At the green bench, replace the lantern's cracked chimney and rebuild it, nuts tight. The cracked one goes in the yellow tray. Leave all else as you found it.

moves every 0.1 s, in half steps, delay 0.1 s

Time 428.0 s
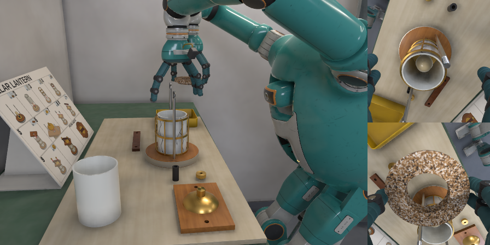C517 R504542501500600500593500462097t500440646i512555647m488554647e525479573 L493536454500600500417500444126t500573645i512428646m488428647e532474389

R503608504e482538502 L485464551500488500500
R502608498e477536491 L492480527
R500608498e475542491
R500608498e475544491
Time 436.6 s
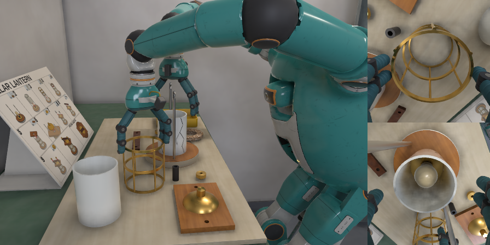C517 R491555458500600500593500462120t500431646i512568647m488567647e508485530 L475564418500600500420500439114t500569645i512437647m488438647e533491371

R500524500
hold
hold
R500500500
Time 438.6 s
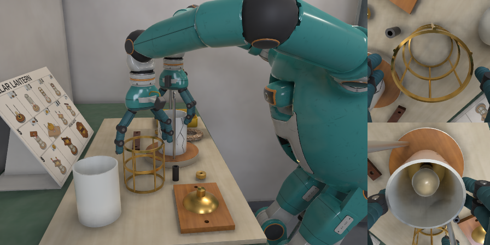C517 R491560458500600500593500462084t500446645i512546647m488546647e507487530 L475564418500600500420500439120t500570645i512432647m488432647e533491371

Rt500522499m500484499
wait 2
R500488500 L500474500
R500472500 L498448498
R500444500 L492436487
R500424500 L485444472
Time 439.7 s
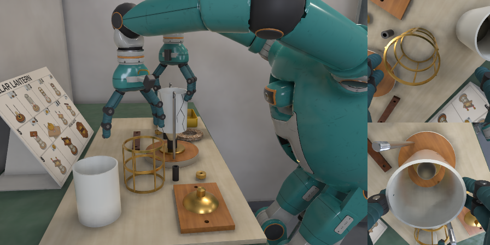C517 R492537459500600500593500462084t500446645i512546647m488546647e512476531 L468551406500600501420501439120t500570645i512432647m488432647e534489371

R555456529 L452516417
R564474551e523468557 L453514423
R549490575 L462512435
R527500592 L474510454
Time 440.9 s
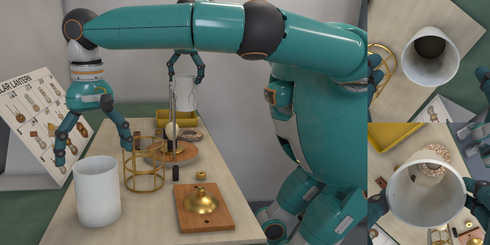C517 R498540511500600500593500462084t500446645i512546647m488546647e530480579 L455555384500600500420500440120t500570645i512432647m488432647e529497375

R482528594
R482530596
R480530594
R480528590
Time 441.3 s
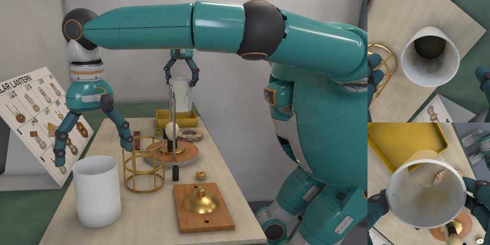C517 R494546530500600500593500462084t500446645i512547647m488546647e540486591 L455555384500600500420500440120t500570645i512432647m488432647e529497375

R484522577
R489516557
R492508529
hold
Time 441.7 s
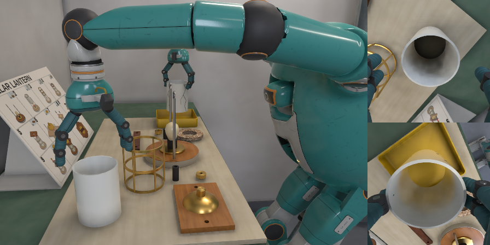C517 R491551545500600500593500462084t500446645i512546647m488546647e546489596 L455555384500600500420500440120t500570645i512432647m488432647e529497375

R500498498
hold
hold
hold
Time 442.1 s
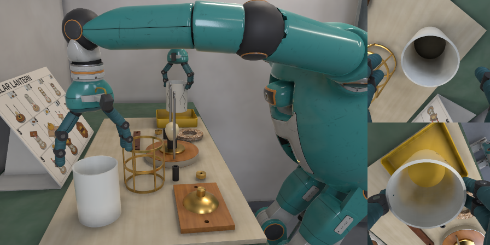C517 R491551545500600500593500462084t500446645i512547647m488546647e546488596 L455555384500600500420500439120t500570645i512432647m488432647e529496375

hold
R500498498
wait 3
R498512500 L500514502
R496526501 L499530506
R498536502 L499542504
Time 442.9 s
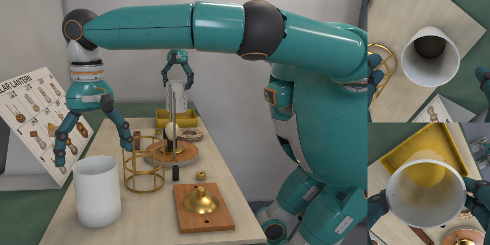C517 R491553545500600500593500462084t500446645i512547647m488546647e545489596 L455557385500600500420500439120t500570645i512432647m488432647e529498375

R500538502 L500540502
R500538500 L502532500
R500532500e496500498 L500520500
R500524500 L500510498
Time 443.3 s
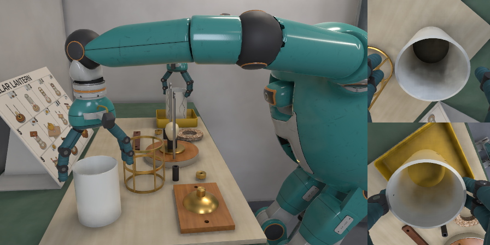C517 R491562545500600500593500462084t500446645i512547647m488546647e544490596 L455565385500600500420500440120t500570645i512432647m488432647e529501374

R500516500
hold
hold
hold
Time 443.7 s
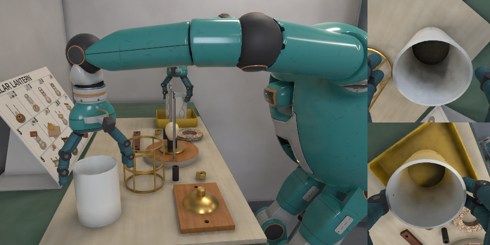C517 R491564545500600500593500462084t500446645i512546647m488546647e544491596 L455566385500600500420500440120t500570645i512432647m488432647e529501374

Rt500511501i500491500m500492500 Lt500490501i500508500m500507500
Rt500501500i500500501m500500501 Lt500486501i500511500m500511500
Rt500499500i500501500m500501500 Lt500488500i500511500m500511500
Rt500497500i500502500m500502500 Lt500493499i500511499m500510499
Rt500496500i500503500m500503500 Lt500500499i500511500m500511500
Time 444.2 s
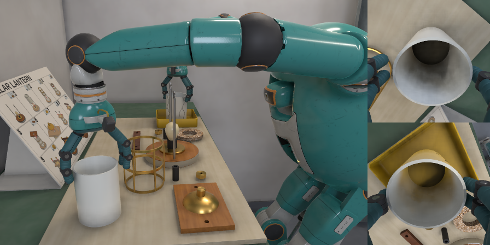C517 R491564545500600500593500462088t500443645i512549647m488548647e544491596 L455566385500600500420500439095t500557646i512445647m488444647e529501374

Rt500494500i500509500m500509500 Lt500509500i500510500m500511500
Rt500491500i500514500m500514500 Lt500502501i500500501m500500501
Rt500494500 Lt500488501i500507500m500507500
Rt500498500 Lt500477500i500513499m500512499
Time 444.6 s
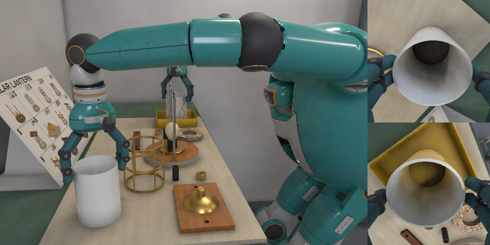C517 R491564545500600500593500462109t500435645i512561647m488561647e544491596 L455566385500600500420500440089t500558646i512452647m488451647e529501374

Lt500478500i500515499m500514499
Lt500479499i500517499m500515499
hold
R500494500t500497500i500504500m500504500 L500498500
R500472500t500495500i500505500m500505500 L500488500
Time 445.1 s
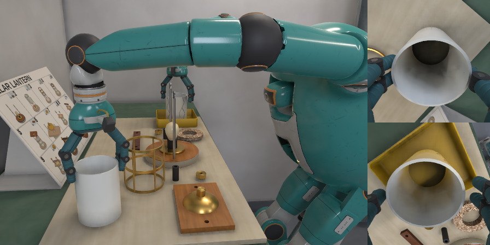C517 R491564545500600500593500462112t500435645i512564647m488564647e544491596 L455566385500600500420500440083t500554646i512454647m488453647e529501374

R501448496t500496500 L500474502
R507446481 L500448500
R513460461 L500426500
R523482434 L500412500
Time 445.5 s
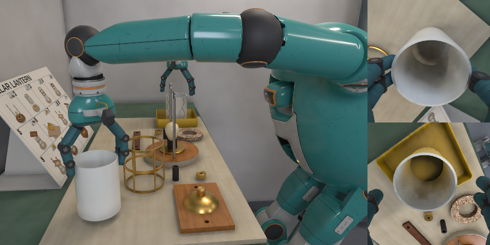C517 R492554542500600500593500462120t500431645i512568647m488568647e543488595 L455558385500600500420500439083t500554646i512453647m488453647e529497375

R527502413 L501410504e499456520
R531514401 L505412521e505452521
R533524401 L513418542
R529546413e444500448 L524446568
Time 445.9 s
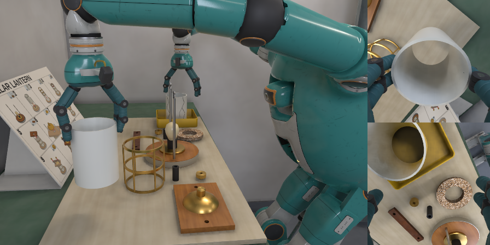C517 R498556520500600501593500462120t500431645i512568647m488568647e532487586 L456537390500600500420500439083t500554646i512453647m488453647e530487379

R526570427e446510449 L531474589
R522588438 L534490599
R519592448 L535496603
R514576457498500500500 L535494605
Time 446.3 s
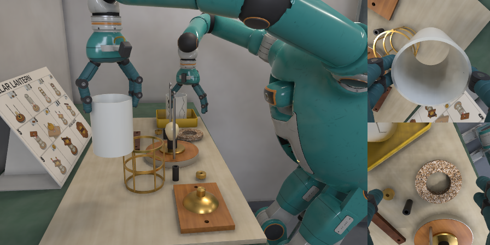C517 R503573506500600501593500462120t500431645i512568647m488568647e520492574 L463534410500600500421500439083t500554646i512453647m488453647e532482379

R510558469 L531498607
R506530485 L523498608
R502510496 L515500607
L506498608
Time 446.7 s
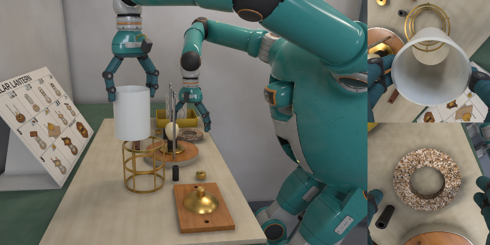C517 R504581502500600500593500462120t500431645i512568647m488568647e517496570 L468534430500600500421500439083t500554646i512453647m488453647e529480388

L502498607
L519500601
L543502588e497486538
L571500563e510476503
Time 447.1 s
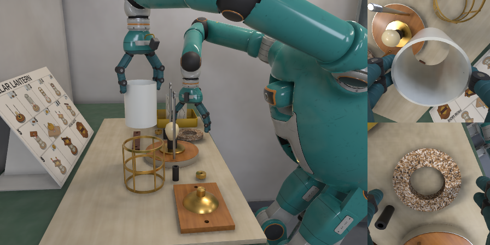C517 R504581502500600500593500462120t500431645i512568647m488568647e517496570 L474535455500600500421500439083t500554646i512453647m488453647e526479401

L589502542e519470478
L582510521
L561514512
L532510504
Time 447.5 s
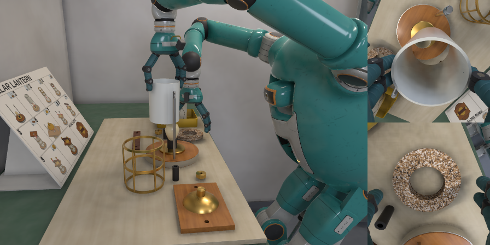C517 R504581502500600500593500462120t500431645i512568647m488568647e517496570 L490537461500600500421500439083t500554646i512453647m488453647e529475396

hold
hold
hold
R500522500 L500518500
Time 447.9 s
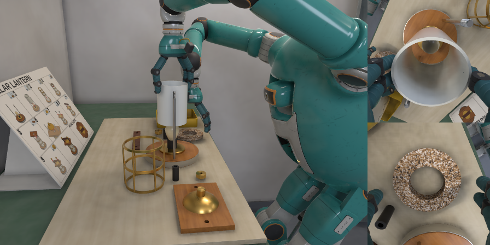C517 R504581502500600500593500462120t500431645i512568647m488568647e517496570 L491537461500600500421500439083t500554646i512453647m488453647e529475396

R500542502 L500536500
R500540502 L500550500
R500522500 L500554502
R500510500 L500556500
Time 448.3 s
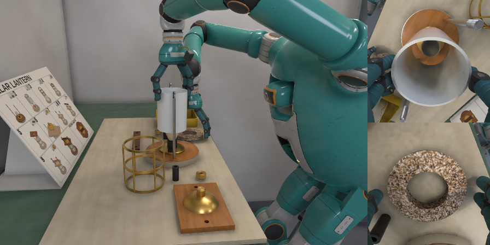C517 R504588502500600500593500462120t500431645i512568647m488568647e515500569 L491546461500600500421500439083t500554646i512453647m488453647e527479395

L500554500
L500552500
L500546500
L500532500
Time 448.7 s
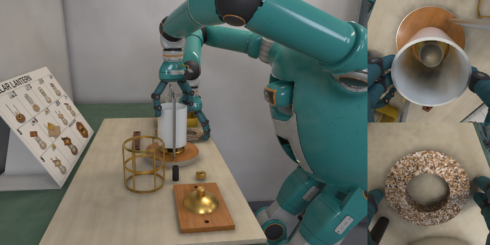C517 R504589502500600500593500462120t500431645i512568647m488568647e515500569 L491559461500600500421500439083t500554646i512453647m488453647e525484395

L502518500
L502508500
hold
hold
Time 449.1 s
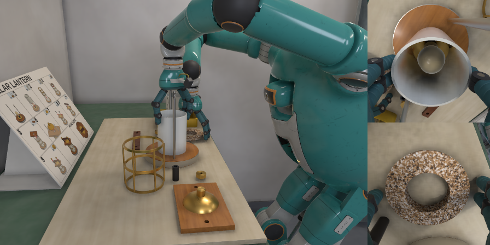C517 R504589502500600500593500462119t500431645i512568647m488568647e515500569 L491561461500600500420500439084t500555646i512454647m488453647e525485395

Rt500510500i500493500m500493500 Lt500490501i500509500m500508500
Rt500513500i500489500m500489500 Lt500500501i500500501m500500501
Rt500512500i500489500m500489500 Lt500501500i500498500m500498500
Rt500507500i500490500m500490500 L500498498t500502500i500497500m500497500
Rt500499501i500499500m500499500 L500476500t500503500i500496500m500496500
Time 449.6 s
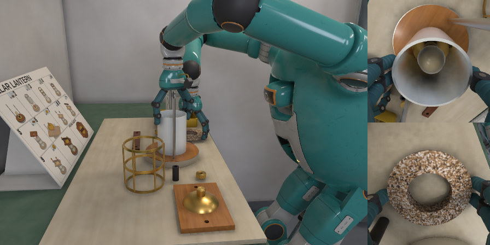C517 R504589502500600500593500462099t500441645i512558647m488557647e515500569 L491561461500600500420500439088t500557646i512452647m488452647e525485395

Rt500504502i500496501m500496501 L500450498t500506500i500491500m500491500
Rt500513502i500491501m500491501 L494434481t500512499i500484499m500484499
Rt500516502i500488501m500489501 L486426464i500484499m500484499e521466476
Rt500517501i500485500m500485500 L482418451e526462473
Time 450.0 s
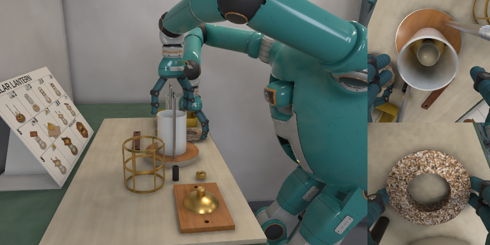C517 R504589502500600500593500462098t500442647i512557647m488556647e515500569 L490548457500600500420500439113t500568645i512437647m488437647e528480392

Rt500519500i500485500m500485500 L479416445t500502501
Ri500485500 L476426436t500500501
L471442424
L467464411
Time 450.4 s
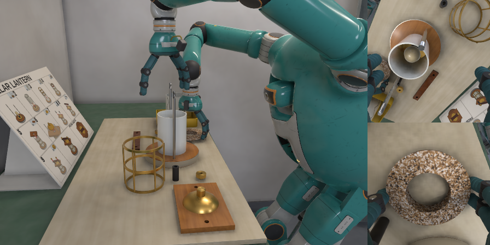C517 R504589502500600500593500462097t500442646i512556647m488556647e515500569 L485532443500600500421500439119t500569646i512433646m488433646e533474385

L464490405
L464506407
L468514415
L478538439
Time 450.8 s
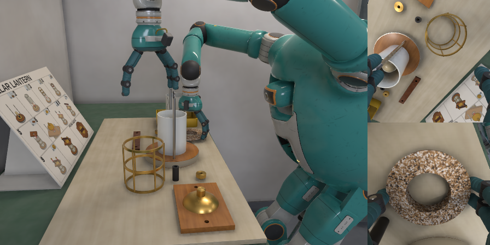C517 R504589502500600500593500462097t500442646i512556647m488556647e515500569 L476532422500600500421500439119t500569646i512433646m488433646e536478376

L485564462
L492588483
L499596494e491534489
L500584500e490526497
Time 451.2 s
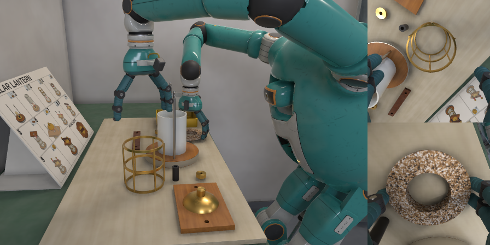C517 R504589502500600500593500462097t500442646i512556647m488556647e515500569 L475549418500600500420500439119t500569646i512433646m488433646e535485372

L502560502
L502532502
L500512498
hold
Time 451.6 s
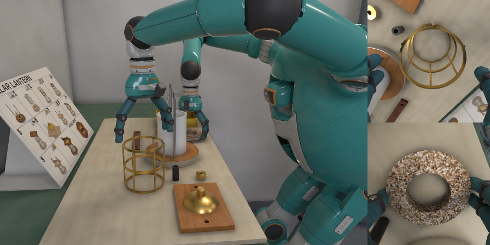C517 R504589502500600500593500462097t500442646i512556647m488556647e515500569 L475557418500600500420500439119t500569646i512433646m488433646e534488372

hold
L500520500
L500538498
L500536498
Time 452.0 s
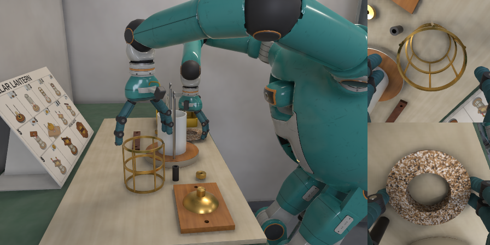C517 R504589502500600500593500462097t500442646i512556647m488556647e515500569 L475561418500600500420500439119t500569646i512433646m488433646e533490372

L500520500
L500510500
hold
L500500500
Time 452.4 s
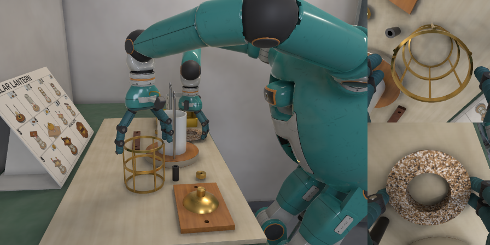C517 R504589502500600500593500462097t500442646i512556647m488556647e515500569 L475564418500600500420500439119t500569646i512433646m488433646e533491372

hold
Lt500495500i500505500m500505500
Lt500487500i500512500m500512500
Li500512500m500512500
Lt500492499i500512500m500512500
Lt500504500i500499500m500499500
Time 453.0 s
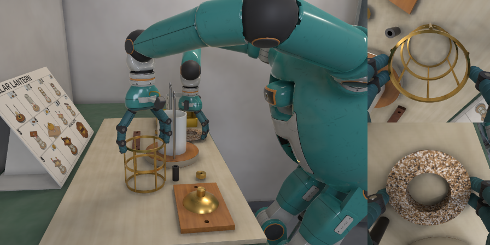C517 R504589502500600500593500462097t500442646i512556647m488556647e515500569 L475564418500600500420500439097t500559645i512445646m488444646e533491372

Lt500497502i500503501m500503501
Lt500488503i500508502m500507502
Lt500480501i500517501m500516501
Lt500481500i500516500m500516500
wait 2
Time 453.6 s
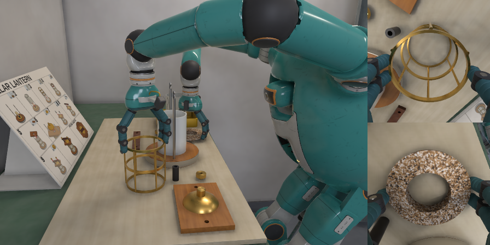C517 R504589502500600500593500462097t500442646i512556647m488556647e515500569 L475564418500600500420500439094t500558646i512446647m488446647e533491372

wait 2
L500490500
L500478500
L500460500
L500442500
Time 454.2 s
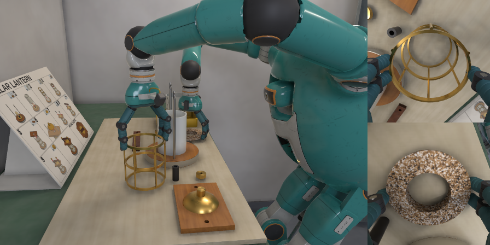C517 R504589502500600500593500462097t500442646i512556647m488556647e515500569 L475558418500600500420500439095t500558646i512446647m488446647e533489372

L500428500
L499418504
L498412518
L497408536
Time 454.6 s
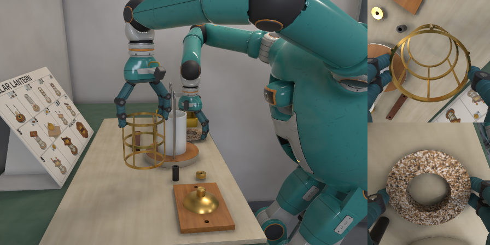C517 R504589502500600500593500462097t500442646i512556647m488556647e515500569 L475540420500600500420500439094t500558646i512446647m488446647e535483373

L495414556
L493424572
L493450586e478474574
L494472596e478482580
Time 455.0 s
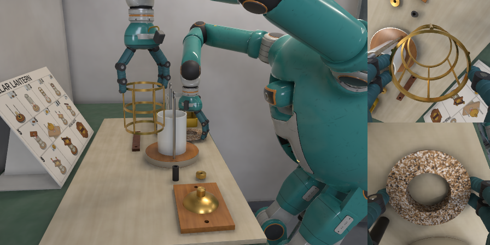C517 R504589502500600500593500462097t500442646i512556647m488556647e515500569 L474527434500600500420500439094t500558646i512446647m488446647e532476386

Re500494498 L503488601e482488574
L519494601
L548496585
L571500563
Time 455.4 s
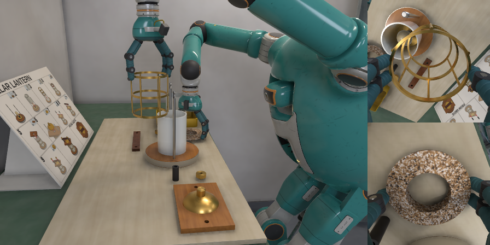C517 R504589502500600500593500462097t500442646i512556647m488556647e515499569 L481526457500600500421500439094t500558646i512446647m488446647e529473399

L570498537
L558498520
Rt500518500i500484501m500485501 L533498506
hold
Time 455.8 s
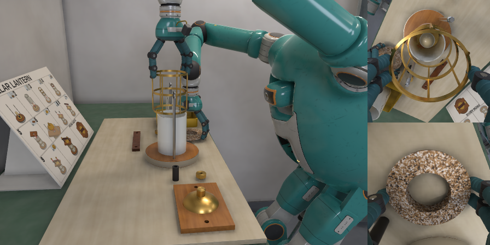C517 R504589502500600500593500462097t500442646i512556647m488556647e515499569 L491526460500600500421500439094t500558646i512446647m488446647e531470397

hold
hold
L499504504
L499508506
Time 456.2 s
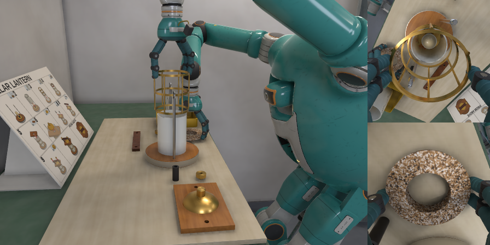C517 R504589502500600500593500462097t500442646i512556647m488555647e515499569 L491526461500600500421500439094t500558646i512446647m488446647e531470397

L499512504
L500514502
L500514500
L500510500
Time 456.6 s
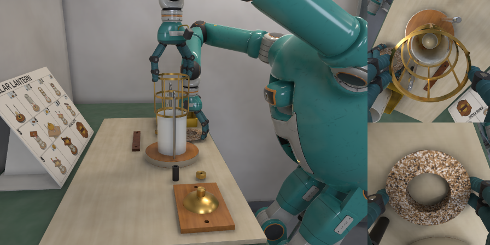C517 R504589502500600500593500462097t500442646i512556647m488555647e515499569 L491529461500600500421500439094t500558646i512446647m488446647e531472397

L500506500
hold
hold
hold
